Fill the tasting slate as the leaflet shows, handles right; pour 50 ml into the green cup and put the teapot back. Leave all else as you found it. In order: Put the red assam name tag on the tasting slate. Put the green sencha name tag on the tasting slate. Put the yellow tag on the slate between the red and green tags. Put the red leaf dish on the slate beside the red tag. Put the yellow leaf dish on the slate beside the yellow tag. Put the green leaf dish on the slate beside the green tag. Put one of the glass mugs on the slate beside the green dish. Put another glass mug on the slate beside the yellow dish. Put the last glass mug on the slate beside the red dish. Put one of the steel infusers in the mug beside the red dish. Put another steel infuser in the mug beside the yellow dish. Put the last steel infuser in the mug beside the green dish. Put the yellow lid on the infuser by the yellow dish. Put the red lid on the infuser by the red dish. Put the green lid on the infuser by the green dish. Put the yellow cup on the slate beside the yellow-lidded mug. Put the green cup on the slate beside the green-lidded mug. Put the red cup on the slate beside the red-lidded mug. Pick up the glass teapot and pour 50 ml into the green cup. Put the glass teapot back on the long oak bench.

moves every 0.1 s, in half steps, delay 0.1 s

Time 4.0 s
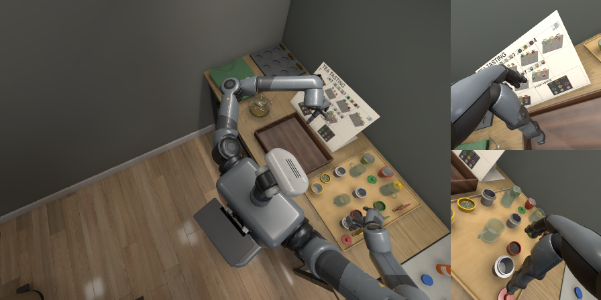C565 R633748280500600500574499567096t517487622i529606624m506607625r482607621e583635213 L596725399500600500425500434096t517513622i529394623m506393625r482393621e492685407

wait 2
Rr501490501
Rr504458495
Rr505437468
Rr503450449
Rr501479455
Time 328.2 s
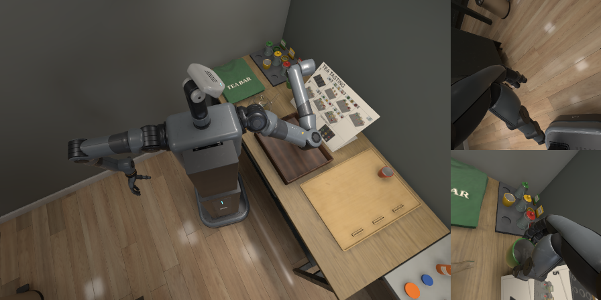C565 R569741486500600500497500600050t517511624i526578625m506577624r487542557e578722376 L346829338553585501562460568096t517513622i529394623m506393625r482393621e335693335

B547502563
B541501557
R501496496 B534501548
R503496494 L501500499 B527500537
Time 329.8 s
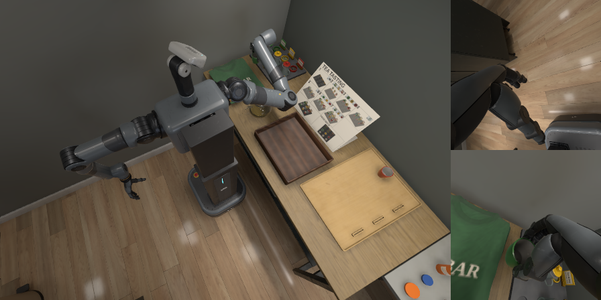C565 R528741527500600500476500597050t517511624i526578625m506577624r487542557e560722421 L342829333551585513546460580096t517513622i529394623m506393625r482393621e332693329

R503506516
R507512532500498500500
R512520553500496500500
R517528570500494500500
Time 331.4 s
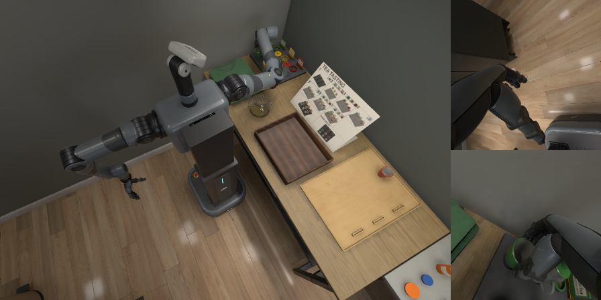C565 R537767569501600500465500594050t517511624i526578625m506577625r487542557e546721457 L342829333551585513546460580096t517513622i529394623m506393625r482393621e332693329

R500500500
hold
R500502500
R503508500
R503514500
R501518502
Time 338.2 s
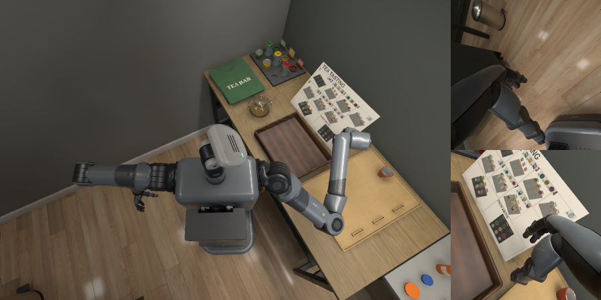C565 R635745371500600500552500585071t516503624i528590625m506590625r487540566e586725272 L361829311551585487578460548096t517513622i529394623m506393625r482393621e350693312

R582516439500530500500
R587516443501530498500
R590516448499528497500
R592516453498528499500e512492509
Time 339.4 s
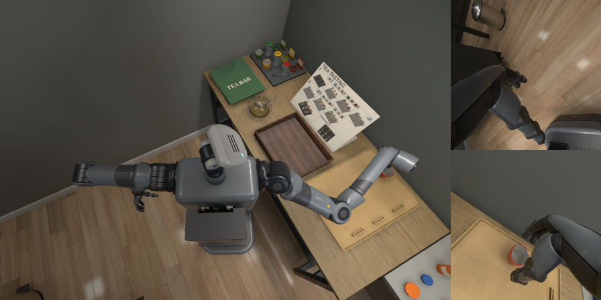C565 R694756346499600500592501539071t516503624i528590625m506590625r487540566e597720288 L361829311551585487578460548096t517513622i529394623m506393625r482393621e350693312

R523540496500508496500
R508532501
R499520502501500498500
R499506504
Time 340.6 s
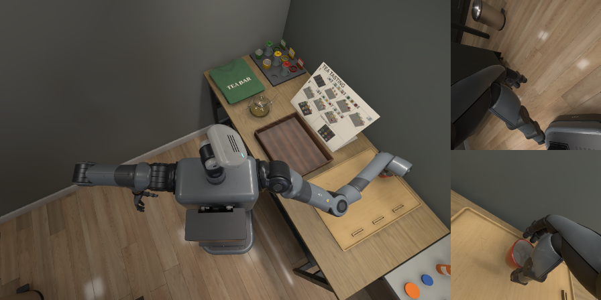C565 R697772345500600500594500534071t516503624i528590625m506590625r487540566e596725292 L361829311551585487578460548096t517513622i529394623m506393625r482393621e350693312

hold
hold
Rt500505500i500495500m500495500
hold
Rt500505500i500496500m500495500
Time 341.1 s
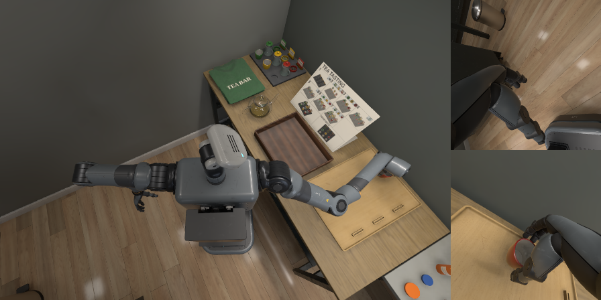C565 R697773346500600500594500534066t517505624i527588625m506588625r487540566e596725292 L361829311551585487578460548096t517513622i529394623m506393625r482393621e350693312

Rt500504500i500495500m500495500
Rt500504500m500495500
Rt500504500i500495500m500495500
Rt500504500i500495500m500495500
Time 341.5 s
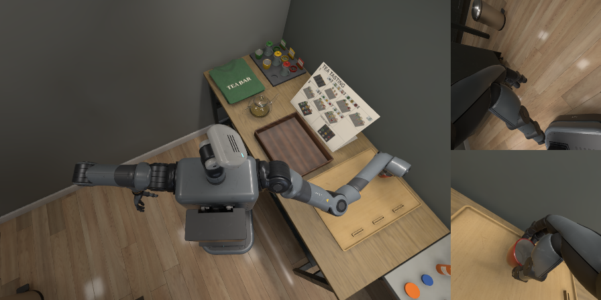C565 R697773346500600500594500534055t517510624i527582625m506582625r487540566e596725292 L361829311551585487578460548096t517513622i529394623m506393625r482393621e350693312

Rt500499500i500495500m500498500
Rt500504500i500499500
Rt501511499i500497499m500497499r500500498
Rt501518498i500495499m500494498r500500497
Ri500493499m500493498r500500497
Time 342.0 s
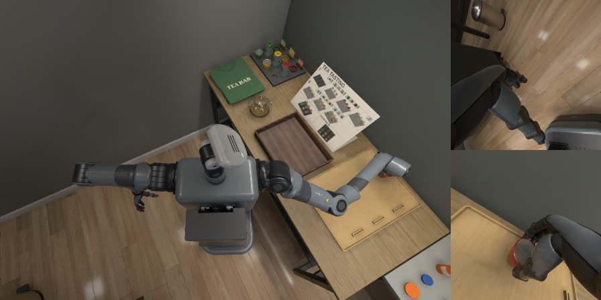C565 R697773346500600500594500534052t517512623i527580625m506580625r487540565e596725292 L361829311551585487578460548096t517513622i529394623m506393625r482393621e350693312

Rt501516498i499491499m500491498r500500497
Rr500500497
Rr500500497
Rr500500497
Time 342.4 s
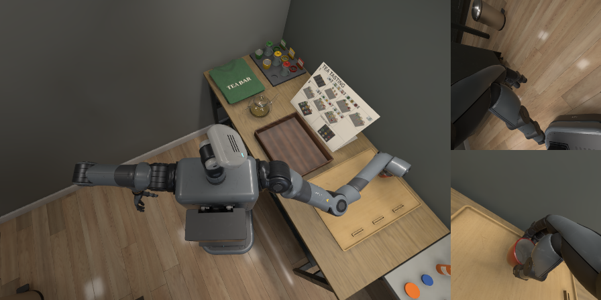C565 R697773346500600500594500534051t516512623i527580624m506580624r487540561e596725292 L361829311551585487578460548096t517513622i529394623m506393625r482393621e350693312

hold
R500490500r500501498
R498472499
R492452497
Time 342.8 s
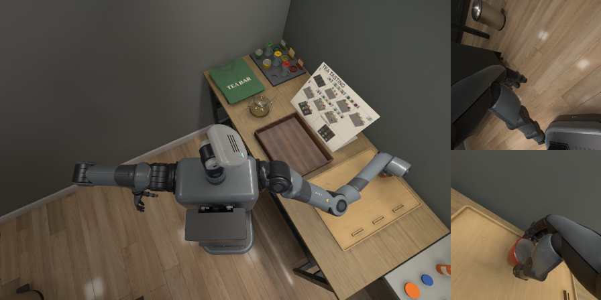C565 R697771346500600500594500534051t516512623i527580624m506580624r487541558e596725291 L361829311551585487578460548096t517513622i529394623m506393625r482393621e350693312

R481434495500498500500r500501499
R461430485499496502500e489484449
R436434477499494502500
R418442468500492500500
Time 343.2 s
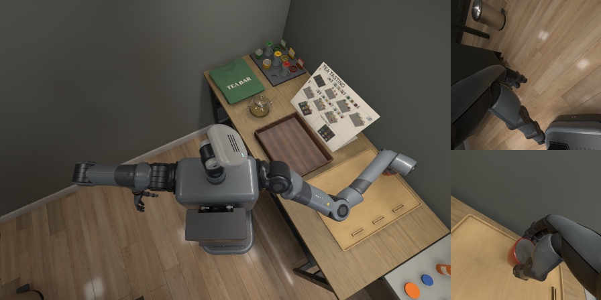C565 R691758343500600500593500536051t516512623i527580624m506579624r487542557e593722281 L361829311551585487578460548096t517513622i529394623m506393625r482393621e350693312

R409448462500490500500
R407452464499490502500
R406454465499490504500
R407454468499490504500
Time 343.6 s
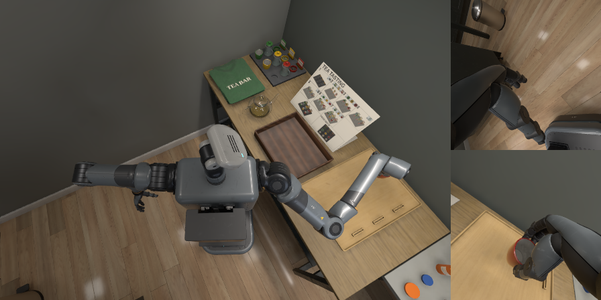C565 R672747336501600500590499543051t516512623i527580624m506579624r487542557e582724266 L361829311551585487578460548096t517513622i529394623m506393625r482393621e350693312

R407454468501490503500e445522463
R411456469501492503500e446526472
R420462473499492502500e455520477
R436470477499494504500e467524492
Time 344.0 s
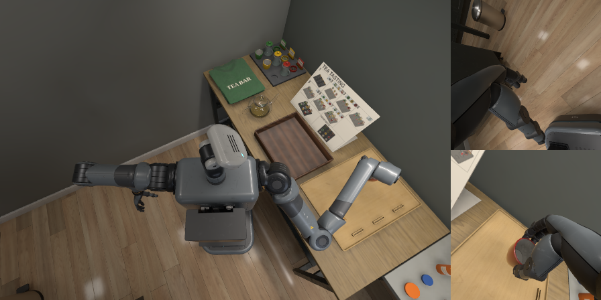C565 R653738329502600500588499548051t516512623i527580624m506579624r487542557e571728259 L361829311551585487578460548096t517513622i529394623m506393625r482393621e350693312

R455480483499496504500e477526504
R474488490
R491496497499498502500
hold
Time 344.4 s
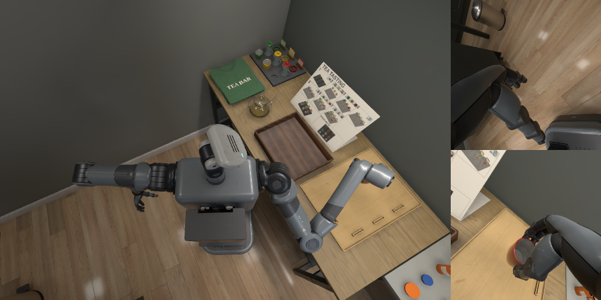C565 R644734325501600499586500551051t516512623i527580624m506579624r487542557e567732259 L361829311551585487578460548096t517513622i529394623m506393625r482393621e350693312

hold
R500500500 B500500501
B504500506
B512500515
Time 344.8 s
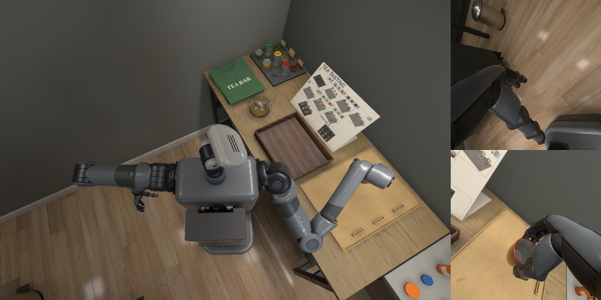C565 R644734326500600499586500551051t516512623i527580624m506579624r487542557e568732260 L361829311551585487578460548096t517513622i529394623m506393625r482393621e350693312

B521500527
R498500510 B529501538
L499500502 B537502548
B544502556
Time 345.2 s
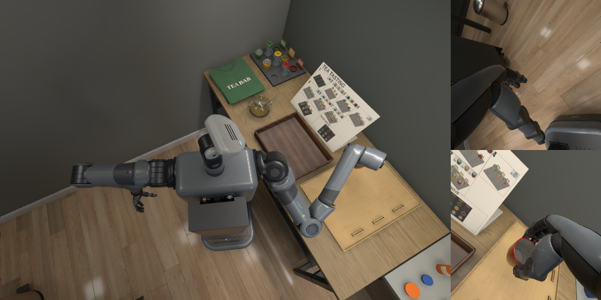C565 R639734355500600500580500560051t516512623i527580624m506579624r487542557e569732281 L358829310552585492573460556096t517513622i529394623m506393625r482393621e347693310

B550503561
R498498504 B554504568
B559504574
B562505577
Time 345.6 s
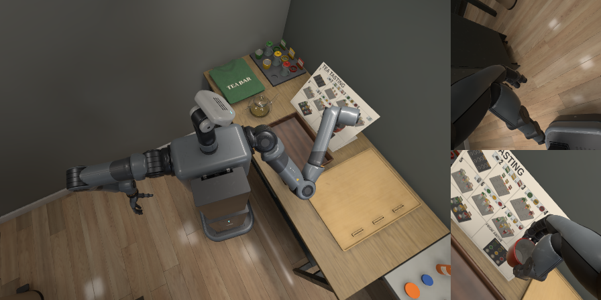C565 R620734409500600500566500575051t516512623i527580624m506579624r487542557e567732322 L354829308553585503560460570096t517513622i529394623m506393625r482393621e343692306

L497502500 B564505579
B565505580
R496498499 B565505578
B564505577
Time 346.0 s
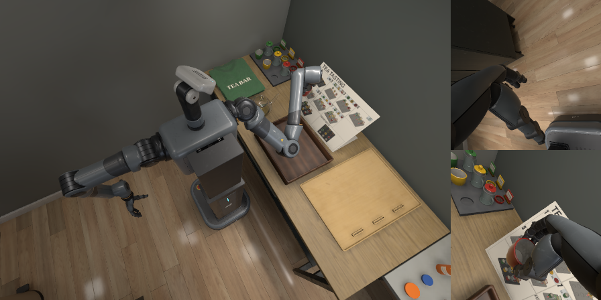C565 R583734467501600499547500588051t516512623i527580624m506579624r487542557e553732370 L349829306551585516541460582096t517513622i529394623m506393625r482393621e340693301

B560505574
R500498497 B556504568
B551504562
B546503554
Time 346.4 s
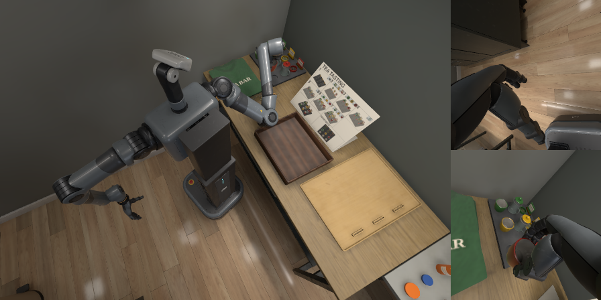C565 R540734510501600499527500596051t516512623i527580624m506579624r487542557e531732408 L346829302546585526523460589096t517513622i529394623m506393625r482393621e337693295

B539502546
R503500497 L500500500 B532502536
R505500496 B523501528
B515501518
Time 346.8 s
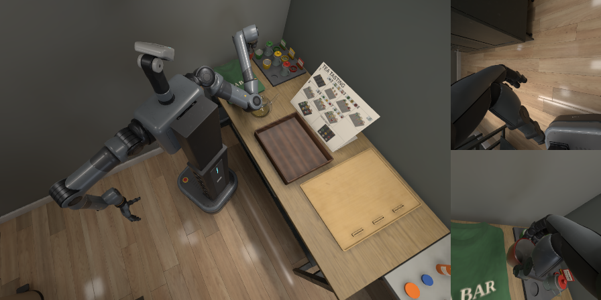C565 R511734530501600499515500599051t516512623i527580624m506579624r487542557e515732428 L344829300543585531512460591096t517513622i529394623m506393625r482393621e336693292

R509498495 L500500500 B506501507
R507498496
hold
hold
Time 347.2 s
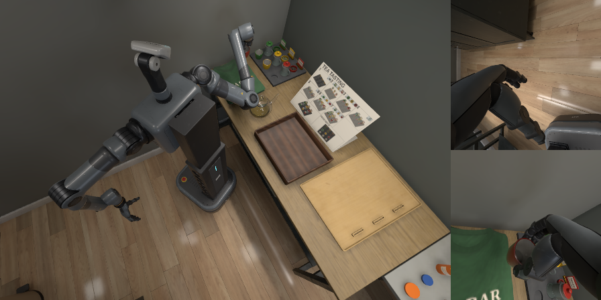C565 R510734530501600500514500599051t516512623i527580624m506579624r487542557e513732429 L343829301542585532511460591096t517513622i529394623m506393625r482393621e336693293

L500500500
hold
hold
hold
